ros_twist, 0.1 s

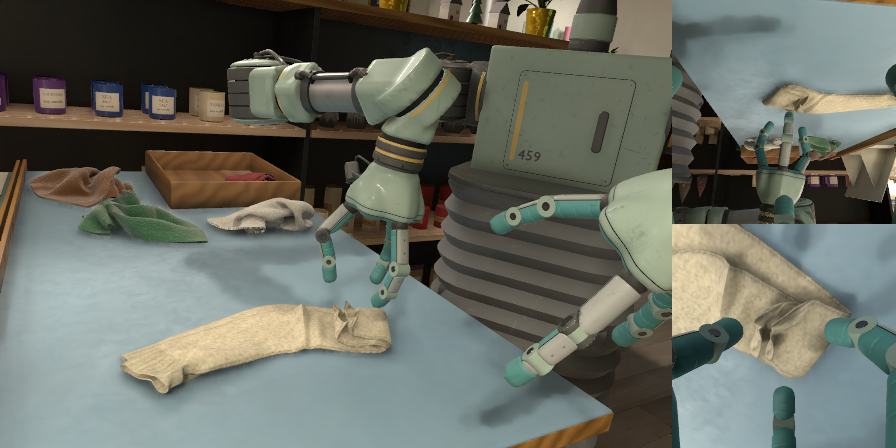R 445 -157 71, 7 -13 -99, -46 87 -15, 64, tips 0 -40 147, 35 20 147, -34 20 147. L 556 67 152, -30 -57 -77, 94 -6 -32, 142, tips 0 82 147, 71 -41 147, -71 -41 147. Base. Camera 996 91 320, -85 -45 -28, -50 86 10

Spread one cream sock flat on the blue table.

right_twist: {linear: {x: -0.034, y: 0.061, z: 0.024}, angular: {x: -0.21, y: -0.11, z: 0.04}}
right_gripper: {position: 0.065}
right_thumb: {thumb_x: 0.000, thumb_y: 0.000, thumb_z: 0.000}
right_index: {index_x: 0.000, index_y: 0.000, index_z: 0.000}
right_middle: {middle_x: 0.000, middle_y: 0.000, middle_z: 0.000}
left_twist: {linear: {x: 0.000, y: 0.000, z: 0.000}, angular: {x: 0.00, y: 0.00, z: 0.00}}
left_gripper: {position: 0.142}
left_thumb: {thumb_x: 0.000, thumb_y: 0.000, thumb_z: 0.000}
left_index: {index_x: 0.000, index_y: 0.000, index_z: 0.000}
left_middle: {middle_x: 0.000, middle_y: 0.000, middle_z: 0.000}
cmd_vel: {linear: {x: 0.000, y: 0.000}, angular: {z: 0.00}}
